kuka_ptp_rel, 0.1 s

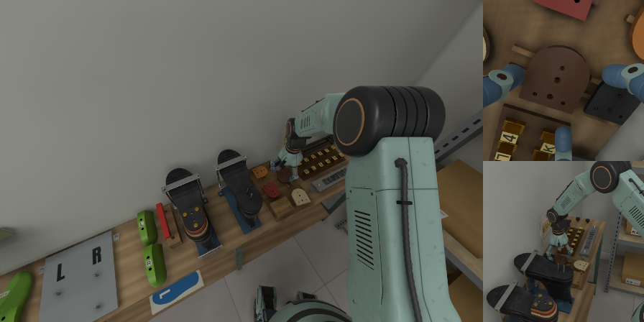R joints -10 43 91 -2 39 -16, 524 93 837, 0 0 -100, 89 46 -1, 77, tips 0 -47 146, 40 23 146, -41 23 147. Torso joints 278. Base. Camera 45 221 1519, 59 9 -80, 14 -99 0

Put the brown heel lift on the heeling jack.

PTP_REL {A1 0.11, A2 0.34, A3 0.07, A4 0.00, A5 -0.41, A6 -0.10}
GRIP(77.7)
